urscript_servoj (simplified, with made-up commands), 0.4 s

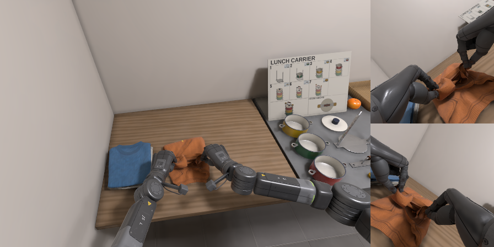R joints 80 7 -74 72 4 -56 76, 723 67 62, 54 17 -82, 83 5 56, 0, tips 15 43 124, 24 46 124, 4 51 126, -10 43 56, -22 42 51. L joints 102 41 -109 70 -36 3 138, 751 192 60, 46 -33 -82, -75 35 -56, 0, tips 16 -36 125, 24 -50 126, 8 -51 126, -10 -43 56, -22 -41 51. Torso joints 175. Base. Camera 242 279 764, 69 -20 -69, -32 -95 -4
right: servoj([1.3970, 0.1188, -1.2891, 1.2631, 0.0693, -0.9850, 1.3251])
right: rq_move(255)
right: set_thumb([0.015, 0.043, 0.124])
right: set_index([0.024, 0.046, 0.124])
right: set_middle([0.004, 0.051, 0.126])
right: set_ring([-0.010, 0.043, 0.056])
right: set_little([-0.022, 0.042, 0.051])
left: servoj([1.7777, 0.7106, -1.9090, 1.2188, -0.6270, 0.0541, 2.4096])
left: rq_move(255)
left: set_thumb([0.016, -0.036, 0.125])
left: set_index([0.024, -0.050, 0.126])
left: set_middle([0.008, -0.051, 0.126])
left: set_ring([-0.010, -0.043, 0.056])
left: set_little([-0.022, -0.041, 0.051])
set_torso([0.175])
set_base([0.000, 0.000, 0.0000])

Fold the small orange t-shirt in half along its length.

right: servoj([1.3890, 0.1293, -1.2894, 1.3204, 0.0489, -1.0254, 1.3392])
right: set_thumb([0.017, 0.064, 0.116])
right: set_index([0.021, 0.038, 0.121])
right: set_middle([0.005, 0.039, 0.120])
left: servoj([1.7514, 0.6973, -1.8774, 1.1941, -0.6284, 0.0497, 2.3976])
left: set_thumb([0.018, -0.060, 0.116])
left: set_index([0.021, -0.040, 0.122])
left: set_middle([0.005, -0.041, 0.120])
left: set_ring([-0.010, -0.042, 0.056])
left: set_little([-0.021, -0.041, 0.051])
set_base([0.000, 0.000, -0.0001])
